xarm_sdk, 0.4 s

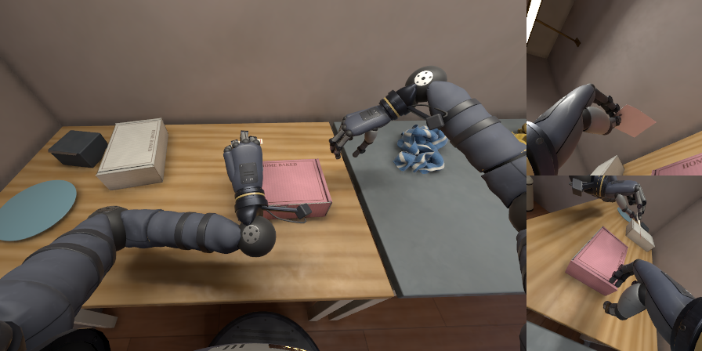R 563 -208 150, -1 8 -100, -11 99 8, 37, tips 15 21 124, 24 73 125, 6 73 125, -10 40 66, -21 39 60. L 505 64 221, 90 25 -35, -35 -3 -93, 0, tips 15 -41 124, 24 -53 126, 7 -51 124, -10 -43 56, -22 -42 51. Base. Head 3 50. Camera 127 4 560, 64 3 -77, 5 -100 0
right.set_servo_cartesian([563.3, -207.5, 149.6, 175.6, 0.0, -173.9])
right.set_gripper_position(331)
right.move_thumb(14.8, 20.7, 124.2)
right.move_index(23.7, 73.1, 124.9)
right.move_middle(5.9, 73.1, 125.1)
right.move_ring(-9.8, 40.5, 66.1)
right.move_little(-21.2, 39.2, 59.6)
left.set_servo_cartesian([504.8, 64.2, 221.3, -110.5, 3.5, -75.5])
left.set_gripper_position(0)
left.move_thumb(14.6, -41.5, 123.6)
left.move_index(23.5, -52.7, 125.6)
left.move_middle(6.8, -51.4, 124.4)
left.move_ring(-9.9, -43.0, 56.2)
left.move_little(-21.7, -41.6, 50.7)
base.move(0.0, 0.0, 0.0)
head.move(3.0, 50.1)

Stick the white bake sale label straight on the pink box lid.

right.set_servo_cartesian([562.5, -172.6, 141.3, 177.4, -0.2, -173.6])
right.move_thumb(14.8, 20.3, 124.2)
right.move_index(23.7, 73.2, 124.9)
right.move_middle(5.9, 73.1, 125.0)
right.move_little(-20.5, 38.5, 59.0)
left.set_servo_cartesian([482.6, -3.0, 195.8, -109.3, 3.2, -74.4])
left.set_gripper_position(4)
left.move_thumb(15.5, -54.6, 118.6)
left.move_index(22.0, -45.7, 122.7)
left.move_middle(5.4, -41.9, 119.0)
left.move_ring(-10.2, -42.5, 55.8)
left.move_little(-21.3, -41.6, 50.6)
base.move(-0.1, 0.0, 0.0)
